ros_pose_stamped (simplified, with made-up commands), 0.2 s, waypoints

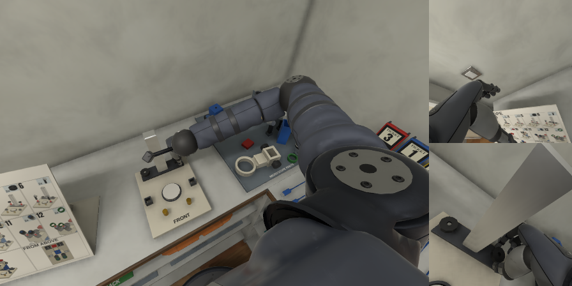R 518 -210 50, 1 1 -100, 97 -23 0, 13, tips 10 27 125, 22 65 126, 6 45 68, -10 42 61, -22 41 56. L 550 200 443, 0 0 -100, -100 0 0, 96, tips 15 12 123, 21 -106 124, 4 -106 125, -13 -107 122, -28 -104 102. Base. Head -40 50. Camera 109 -50 644, 49 -41 -77, -64 -76 0
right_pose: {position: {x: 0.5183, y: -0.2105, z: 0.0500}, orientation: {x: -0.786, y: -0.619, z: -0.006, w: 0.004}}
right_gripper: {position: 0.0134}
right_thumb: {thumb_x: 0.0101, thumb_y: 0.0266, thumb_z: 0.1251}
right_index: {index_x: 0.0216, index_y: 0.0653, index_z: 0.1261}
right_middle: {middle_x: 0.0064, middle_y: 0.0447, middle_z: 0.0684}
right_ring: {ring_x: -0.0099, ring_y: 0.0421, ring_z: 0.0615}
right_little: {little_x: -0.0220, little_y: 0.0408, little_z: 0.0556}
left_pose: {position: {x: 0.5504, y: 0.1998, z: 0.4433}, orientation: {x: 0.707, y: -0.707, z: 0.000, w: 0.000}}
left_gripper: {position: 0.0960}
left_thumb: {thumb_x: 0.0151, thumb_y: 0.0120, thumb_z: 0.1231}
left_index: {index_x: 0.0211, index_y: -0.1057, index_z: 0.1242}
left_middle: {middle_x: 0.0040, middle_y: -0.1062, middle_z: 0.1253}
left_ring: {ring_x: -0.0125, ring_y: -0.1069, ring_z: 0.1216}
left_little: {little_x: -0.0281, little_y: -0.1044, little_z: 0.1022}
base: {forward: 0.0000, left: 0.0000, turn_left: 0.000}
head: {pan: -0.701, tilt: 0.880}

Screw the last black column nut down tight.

right_pose: {position: {x: 0.5178, y: -0.2094, z: 0.0503}, orientation: {x: -0.786, y: -0.619, z: -0.006, w: 0.005}}
right_gripper: {position: 0.0000}
right_thumb: {thumb_x: 0.0193, thumb_y: 0.0461, thumb_z: 0.1193}
right_index: {index_x: 0.0177, index_y: 0.0473, index_z: 0.1203}
right_middle: {middle_x: 0.0065, middle_y: 0.0447, middle_z: 0.0677}
right_little: {little_x: -0.0218, little_y: 0.0409, little_z: 0.0559}
left_pose: {position: {x: 0.5502, y: 0.2004, z: 0.4433}, orientation: {x: 0.707, y: -0.707, z: 0.000, w: 0.000}}
head: {pan: -0.700, tilt: 0.877}
